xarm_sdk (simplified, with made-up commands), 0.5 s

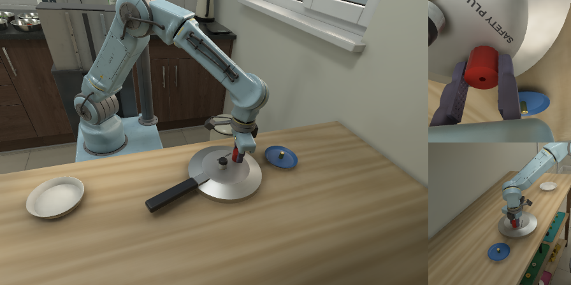R 423 388 57, 0 0 -100, -98 21 0, 32. Camera 880 90 509, -70 34 -63, 35 93 10
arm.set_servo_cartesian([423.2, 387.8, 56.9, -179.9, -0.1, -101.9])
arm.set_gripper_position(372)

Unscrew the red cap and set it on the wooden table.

arm.set_servo_cartesian([428.5, 372.9, 55.0, -180.4, -0.1, -40.1])
arm.set_gripper_position(11)
